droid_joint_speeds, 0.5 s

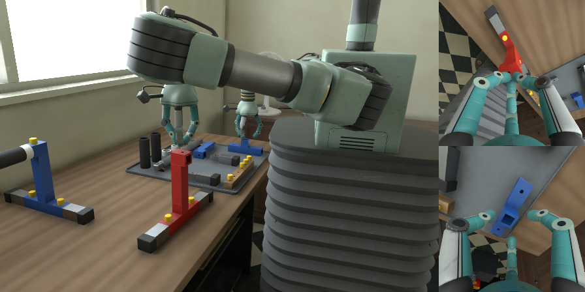R joints 93 83 -104 113 -123 96 -81, 369 -467 885, 0 0 -100, -14 -99 0, 62, tips 0 -39 146, 34 19 147, -33 19 147. L joints 106 36 -93 115 -111 110 31, 428 136 1034, 0 0 -100, 98 -21 0, 3, tips 0 8 146, 8 -6 146, -8 -6 146. Torso joints 352. Base. Camera 132 866 1280, 24 -92 -32, -96 -26 2

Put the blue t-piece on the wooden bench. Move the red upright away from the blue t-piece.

[-0.09, -0.07, -0.20, -0.08, 0.03, -0.35, 0.16, 0.57, 0.000, 0.000, 0.000, 0.000, 0.000, 0.000, 0.000, 0.000, 0.000, -0.14, 0.02, -0.05, 0.05, -0.11, -0.10, 0.09, 0.59, 0.000, 0.044, -0.002, 0.035, -0.017, -0.002, -0.034, -0.017, -0.002, 0.002, 0.000, 0.000, 0.000]
